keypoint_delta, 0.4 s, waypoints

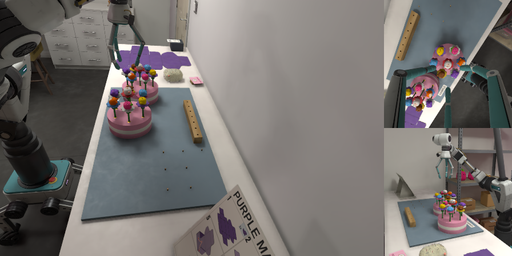R -226 333 794, 0 100 0, -99 0 -16, 72, tips 0 -43 200, 37 21 200, -37 21 199. Base. Camera 652, 7 62 78, 99 -11 0

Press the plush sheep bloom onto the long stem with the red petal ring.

done
